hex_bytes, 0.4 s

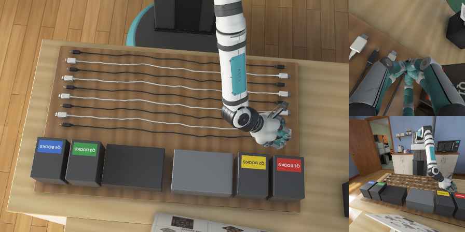R 365 1355 374, 71 69 -10, -34 22 -91, 6, tips 0 -9 143, 9 -3 143, 5 7 142, -4 14 145, -11 -8 145. Base. Camera 1412, 0 95 31, 100 0 0

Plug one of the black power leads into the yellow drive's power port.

8B07576C358D8CFA54FFF800800800800800800800800800800800800800800800800800800
